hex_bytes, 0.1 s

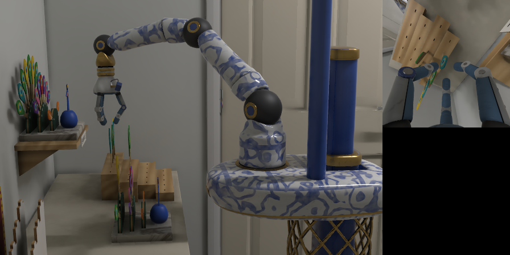R -287 359 1876, 2 99 -11, -100 1 -8, 35, tips 0 -26 146, 22 13 147, -22 13 146. Base. Camera 1394, 0 20 98, 100 1 0

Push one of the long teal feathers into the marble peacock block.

7EA81185A800800800C938008318017D07E980182F7EE801800800800
